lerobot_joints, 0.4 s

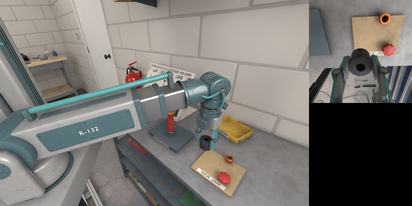R joints -11 95 42 40 0 -96 -29, 579 104 930, 0 0 -100, 64 -77 0, 43. Torso joints 617. Base. Camera 404 -276 1336, -1 87 -50, 100 -4 -9
{"j1.pos": -11.1, "j2.pos": 95.4, "j3.pos": 41.9, "j4.pos": 40.2, "j5.pos": 0.0, "j6.pos": -95.6, "j7.pos": -28.9, "grip.pos": 44, "t1.pos": 616.7, "forward.pos": 0.0, "left.pos": 0.0, "turn_left.pos": 0.0}

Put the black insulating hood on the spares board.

{"j1.pos": -10.6, "j2.pos": 87.1, "j3.pos": 41.1, "j4.pos": 39.5, "j5.pos": -0.2, "j6.pos": -87.1, "j7.pos": -29.4, "grip.pos": 34, "t1.pos": 616.8, "forward.pos": -0.1, "left.pos": 0.1, "turn_left.pos": 0.0}
